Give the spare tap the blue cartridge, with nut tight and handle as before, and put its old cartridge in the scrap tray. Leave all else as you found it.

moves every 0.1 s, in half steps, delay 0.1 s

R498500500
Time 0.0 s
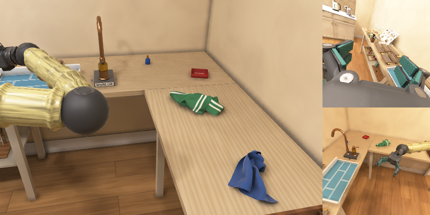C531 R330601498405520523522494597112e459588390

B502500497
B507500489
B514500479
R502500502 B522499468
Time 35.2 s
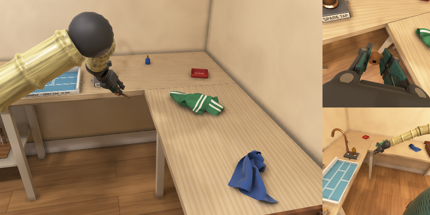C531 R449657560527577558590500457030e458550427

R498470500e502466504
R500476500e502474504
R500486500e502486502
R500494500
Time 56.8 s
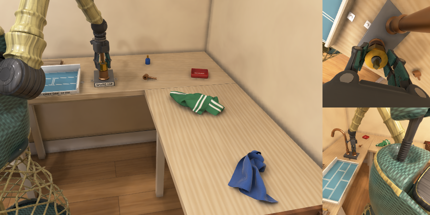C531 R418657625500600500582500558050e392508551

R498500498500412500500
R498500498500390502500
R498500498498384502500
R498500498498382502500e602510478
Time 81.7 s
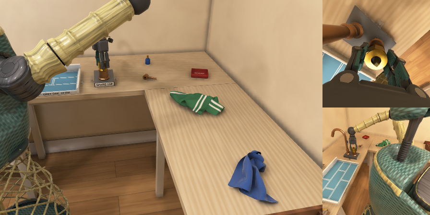C531 R418654626500600500557500418050e478548534

R498460500
R498442500
R500440500
R500452500e501484486
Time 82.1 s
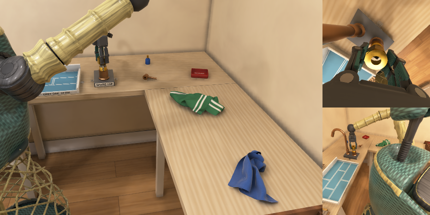C531 R418645626500600500557500418050e477545531

R500470500
R500484500
hold
hold
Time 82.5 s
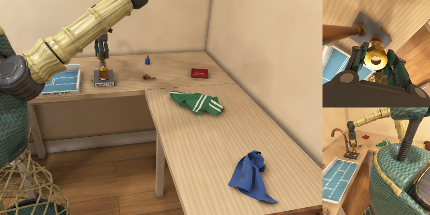C531 R418639626500600500557500418050e477542529

hold
R500498500
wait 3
R518500500500518500500
R542500498500540500500
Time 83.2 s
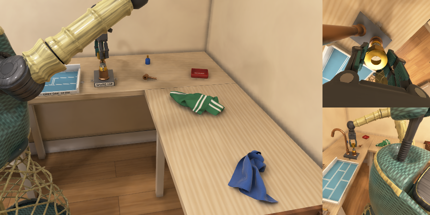C531 R418639626500600500557500418050e477542529

R565498493500560500500e515494469
R579502493500576498500e515492465
R583510493500588498500e510488471
R579520495500598498500e504486478
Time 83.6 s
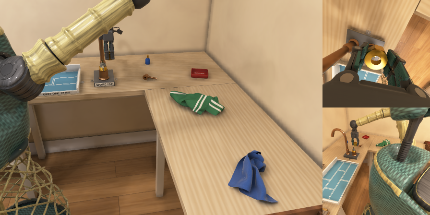C531 R431640625500600500518500402050e480540523

R565532495500602498500e497486490
R552540496500602498500e490488501
R538550497500602498500e485488513
R528558496500602498500e480490520
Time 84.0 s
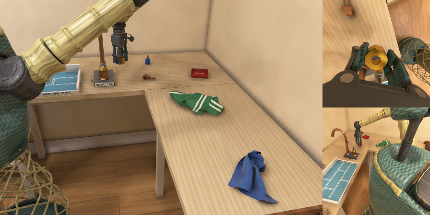C531 R447648624500600500437500422050e479537521

R524562498500604498500e476488528
R522562498500602500500e473490532
R522560498500600500500e471492534
R520560496500596498500e469494536
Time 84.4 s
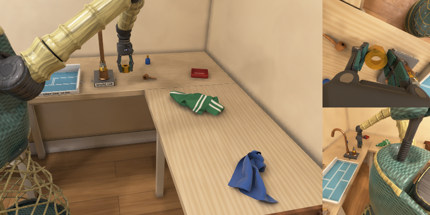C531 R452660624500600500402500478050e475536526

R514560497500584498500e469498540
R508558499500572498500e471502540
R502546500500552498500
R500532500500530500500
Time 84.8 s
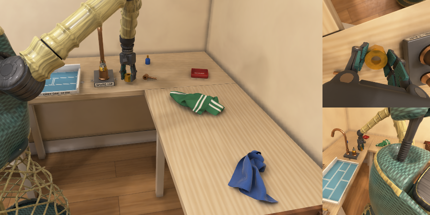C531 R456675623500600499411500546050e467536536

R498522498500514500500
R500516498
R500508500
hold
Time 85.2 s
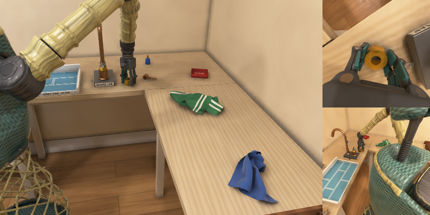C531 R456679623500600500416500554050e466537538

hold
R500508500500500500521
hold
R498504500
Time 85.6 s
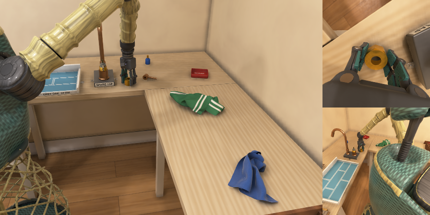C531 R456679623500600500416500555055e466537539

hold
hold
hold
hold
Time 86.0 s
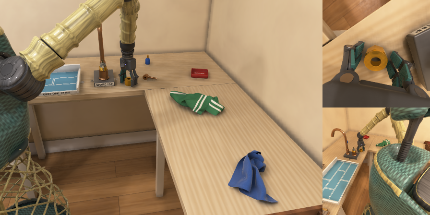C531 R455680623500600500416500554072e466538539

R500478500500508500500
R498456500502520500500
R494440500504536498500e480454480
R490434499504552498497
